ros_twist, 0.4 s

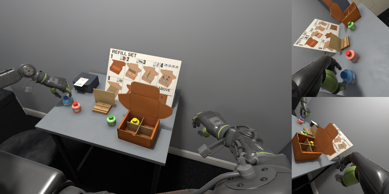R 443 -434 995, 38 13 -92, 75 54 38, 13, tips 15 33 125, 24 61 125, 6 61 126, -10 40 66, -21 39 60. L 564 286 869, 21 4 -98, -41 91 -5, 24, tips 15 -20 124, 15 -74 125, 7 -43 74, -10 -40 66, -21 -39 60. Base. Camera -14 -337 1506, 73 19 -65, 28 -96 3

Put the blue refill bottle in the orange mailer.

right_twist: {linear: {x: 0.000, y: 0.000, z: 0.000}, angular: {x: 0.00, y: 0.00, z: 0.00}}
right_gripper: {position: 0.013}
right_thumb: {thumb_x: 0.000, thumb_y: 0.000, thumb_z: 0.000}
right_index: {index_x: 0.000, index_y: 0.000, index_z: 0.000}
right_middle: {middle_x: 0.000, middle_y: 0.000, middle_z: 0.000}
right_ring: {ring_x: 0.000, ring_y: 0.000, ring_z: 0.000}
right_little: {little_x: 0.000, little_y: 0.000, little_z: 0.000}
left_twist: {linear: {x: 0.000, y: -0.001, z: -0.010}, angular: {x: 0.01, y: -0.01, z: 0.00}}
left_gripper: {position: 0.021}
left_thumb: {thumb_x: 0.000, thumb_y: -0.015, thumb_z: 0.000}
left_index: {index_x: 0.000, index_y: 0.014, index_z: 0.000}
left_middle: {middle_x: 0.000, middle_y: 0.000, middle_z: 0.000}
left_ring: {ring_x: 0.000, ring_y: 0.000, ring_z: 0.000}
left_little: {little_x: 0.000, little_y: 0.000, little_z: 0.000}
cmd_vel: {linear: {x: 0.000, y: 0.000}, angular: {z: 0.000}}
